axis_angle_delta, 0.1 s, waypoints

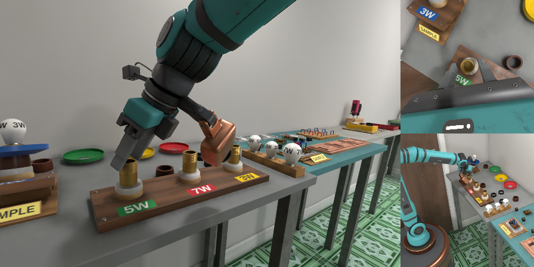R 602 169 848, 35 36 -87, 71 -71 0, 49. Camera 226 237 978, 84 -50 -21, -50 -87 5

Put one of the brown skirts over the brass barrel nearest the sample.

position: 0.0 0.0 6.0; rotation: -0.03 0.10 0.99 5.0; gripper: 6.1
